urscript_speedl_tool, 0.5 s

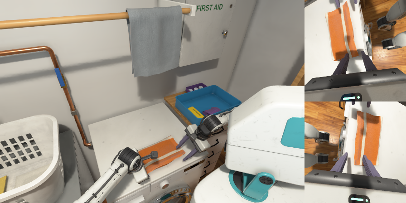R 164 735 522, -39 92 7, -42 -25 87, 60. L -35 734 418, 17 92 35, 43 25 -87, 50. Base. Camera 808, 0 60 80, 100 -1 0

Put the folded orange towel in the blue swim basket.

speedl(in_tool([-0.009, 0.045, -0.011, -0.13, 0.04, 1.15]), a=5) # right
rq_move(135) # right
speedl(in_tool([-0.027, 0.026, -0.087, -0.02, -0.04, -0.02]), a=5) # left
rq_move(155) # left
set_base([0.000, 0.000, 0.000])
